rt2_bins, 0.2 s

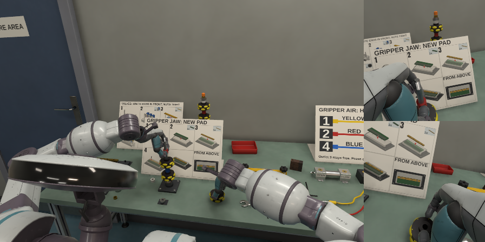R 681 -229 43, 8 33 -94, 98 -21 1, 18, tips 24 31 133, 25 84 135, 9 54 93. L 733 9 190, 7 -41 -91, -99 -13 -2, 6, tips 25 -39 133, 27 -75 135, 9 -56 79. Base. Camera -213 -333 798, 88 24 -41, 23 -97 -6

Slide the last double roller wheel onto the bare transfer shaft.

0 128 128 123 128 128 128 229 128 128 128 129 126 128 128 128 128 128 128 113 128 128 128 255 128 128 128 128 128 128 128 128 128 128 128 128
